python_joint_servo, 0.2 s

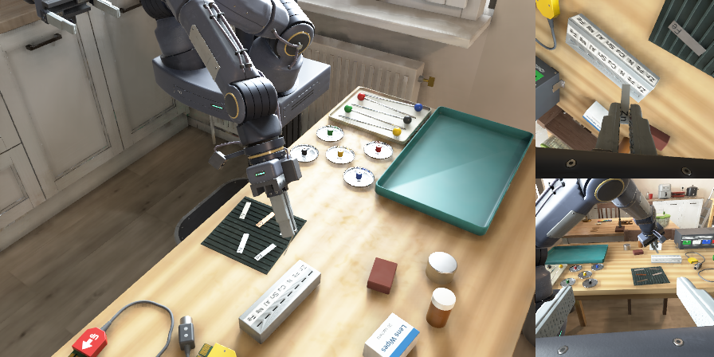R joints 2 15 -11 113 60 84 48, 381 -92 297, -3 98 -17, 100 4 4, 110. L joints -25 64 -86 97 63 28 42, 511 509 106, 28 53 -80, -85 -25 -47, 9. Torso joints 531. Camera 987 819 689, -62 -46 -64, -58 81 -2
right.servo_j([0.033, 0.260, -0.200, 1.977, 1.048, 1.465, 0.833])
right.gripper.move(0.110)
left.servo_j([-0.442, 1.109, -1.499, 1.688, 1.093, 0.487, 0.725])
left.gripper.move(0.009)
torso.move(0.531)

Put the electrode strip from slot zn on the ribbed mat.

left.servo_j([-0.492, 1.047, -1.470, 1.769, 1.201, 0.440, 0.745])
left.gripper.move(0.007)
